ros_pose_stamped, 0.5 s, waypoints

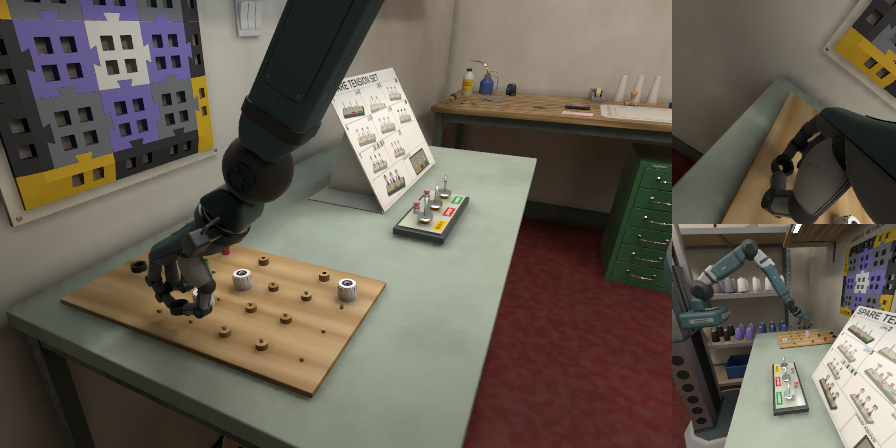R 669 35 32, 2 13 -99, 99 -15 0, 9, tips 18 29 106, 18 63 108, 7 43 66. Base. Camera 316 395 375, 32 -85 -42, -93 -36 0
pose: {position: {x: 0.6688, y: 0.0350, z: 0.0325}, orientation: {x: -0.757, y: -0.650, z: -0.050, w: 0.043}}
gripper: {position: 0.0095}
thumb: {thumb_x: 0.0179, thumb_y: 0.0288, thumb_z: 0.1060}
index: {index_x: 0.0177, index_y: 0.0631, index_z: 0.1078}
middle: {middle_x: 0.0065, middle_y: 0.0435, middle_z: 0.0661}
base: {forward: 0.0000, left: 0.0000, turn_left: 0.000}

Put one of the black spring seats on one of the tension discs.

pose: {position: {x: 0.6315, y: -0.0482, z: 0.0846}, orientation: {x: -0.801, y: -0.595, z: -0.054, w: 0.042}}
gripper: {position: 0.0059}
thumb: {thumb_x: 0.0175, thumb_y: 0.0303, thumb_z: 0.1049}
index: {index_x: 0.0189, index_y: 0.0590, index_z: 0.1063}
middle: {middle_x: 0.0065, middle_y: 0.0445, middle_z: 0.0641}
base: {forward: -0.0001, left: 0.0000, turn_left: 0.000}
